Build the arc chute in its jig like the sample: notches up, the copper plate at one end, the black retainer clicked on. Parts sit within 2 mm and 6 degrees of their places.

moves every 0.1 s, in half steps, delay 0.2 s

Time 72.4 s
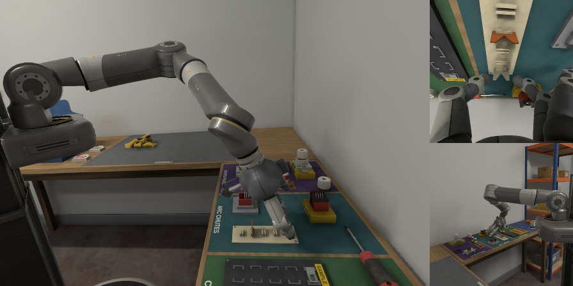C517 R535592373542591498510497599048t500464676i530622659m500535678r470623659e464488455

Rt500505500i500503497m500494500r500502498
hold
Rt500505500m500494500
Rt500505500i500503497m500494500
Rt500505500m500494500
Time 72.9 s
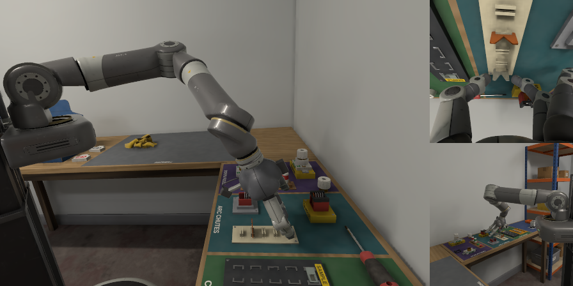C517 R535592373542591498510498599043t500465676i530622660m500532678r470622659e464488455

R500500500500498500500t500505500m500494500
Rt500502499m500496498r500502498
Rt500504499i500501499m500492497r500499500
Rt500507497i500497503m500487495r500495504
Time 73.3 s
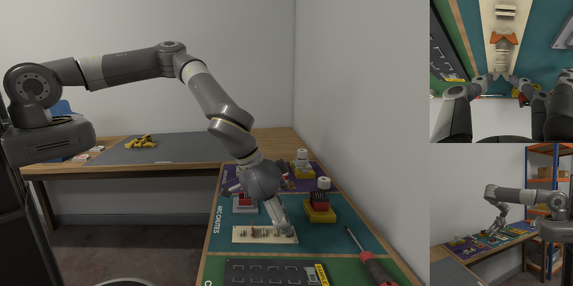C517 R535592373542591498510498600033t500470676i530621661m500526679r470622660e464488455

Ri500493505m500488496r500493505
R500486500t500508498i500492506r500494504
R500464500i500492506r500496503
R492444511i500492505e484466520
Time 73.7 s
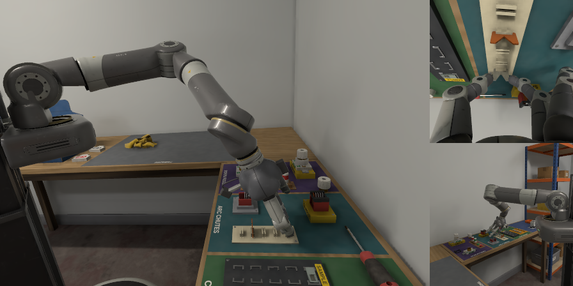C517 R535592373542591498509498600031t500471676i530617664m500525678r470614666e464488455

R481436531e471458539
R466450555i500497502r500500499e461460553
R454476571i500495503e451470565
R449494578500502500500e445480571
